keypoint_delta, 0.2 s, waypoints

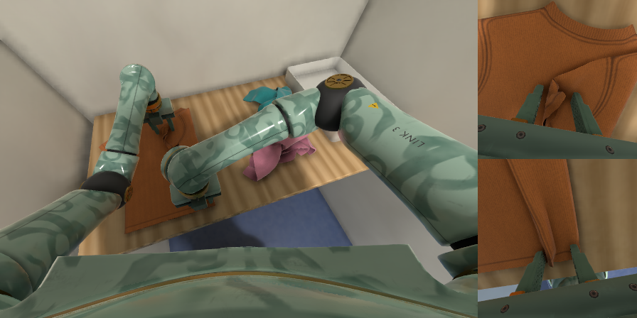R -109 492 141, -6 100 -2, 95 6 31, 40. L -277 491 414, -6 100 5, 95 4 32, 44. Base. Camera 514, 0 87 50, 100 0 0

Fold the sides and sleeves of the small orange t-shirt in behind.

R498501499494497499494500499 L496500499494501498494497499 B500500500
